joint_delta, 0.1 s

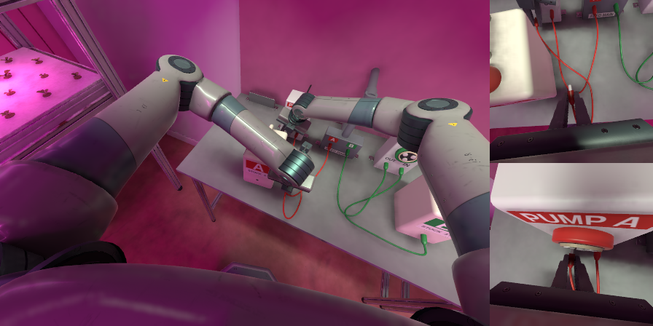R joints 79 16 -110 68 74 -47 81, 781 -64 56, 34 16 -93, -29 -92 -26, 14. L joints 84 3 -114 116 52 -77 109, 478 -87 111, 35 -9 -93, -23 -97 1, 14. Torso joints 855. Base. Camera 128 11 728, 56 10 -82, 17 -99 0

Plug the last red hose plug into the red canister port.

R500500500498501500498486 L500500500499501501499486 B500500500
